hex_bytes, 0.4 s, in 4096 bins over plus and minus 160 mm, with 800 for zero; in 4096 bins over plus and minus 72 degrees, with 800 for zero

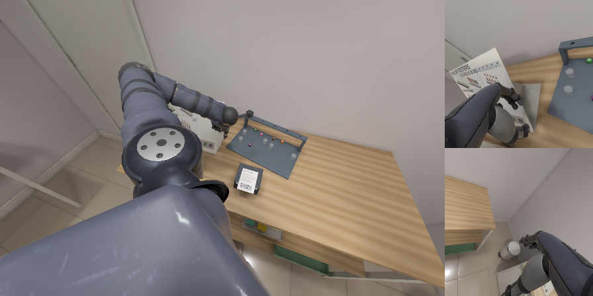R 468 199 -326, 0 100 0, 89 0 46, 96, tips 15 -12 123, 21 106 124, 4 106 125, -13 107 122, -28 104 102. L 4 565 561, 0 100 0, 33 0 -94, 37, tips 15 -21 124, 24 -73 125, 6 -73 125, -10 -40 66, -22 -39 59. Base. Head 63 51. Camera 724, 0 77 63, 100 0 0

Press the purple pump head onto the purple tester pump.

800800800800800800000800800800800800800800800800800800800800800800CA386283380680C82C9D8800800800800800800800800800800800800800800800800800800800800
